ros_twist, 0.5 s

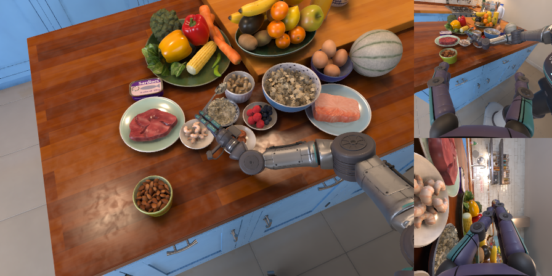R 499 -366 88, 93 -34 10, -6 11 99, 0, tips 0 11 96, 8 18 104, -8 16 104. L 308 108 244, 13 -95 -30, -99 -15 5, 83, tips 0 50 96, 8 -49 97, -8 -49 97. Camera 299 4 721, 23 -44 -87, -92 -39 -4

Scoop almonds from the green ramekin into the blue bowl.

right_twist: {linear: {x: 0.000, y: 0.000, z: 0.000}, angular: {x: 0.00, y: 0.00, z: 0.00}}
right_gripper: {position: 0.000}
right_thumb: {thumb_x: 0.000, thumb_y: 0.000, thumb_z: 0.000}
right_index: {index_x: 0.000, index_y: 0.000, index_z: 0.000}
right_middle: {middle_x: 0.000, middle_y: 0.000, middle_z: 0.000}
left_twist: {linear: {x: 0.000, y: 0.000, z: 0.000}, angular: {x: 0.00, y: 0.00, z: 0.00}}
left_gripper: {position: 0.083}
left_thumb: {thumb_x: 0.000, thumb_y: 0.000, thumb_z: 0.000}
left_index: {index_x: 0.000, index_y: 0.000, index_z: 0.000}
left_middle: {middle_x: 0.000, middle_y: 0.000, middle_z: 0.000}
